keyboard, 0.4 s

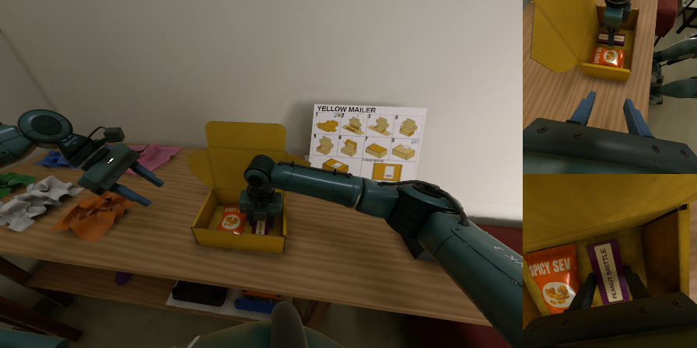R -1 438 342, 1 99 10, 99 0 -10, 50. L -276 296 325, 58 81 7, -11 17 -98, 50. Base. Camera 458, 0 59 80, 100 0 0

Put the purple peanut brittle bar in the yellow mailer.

R> z12
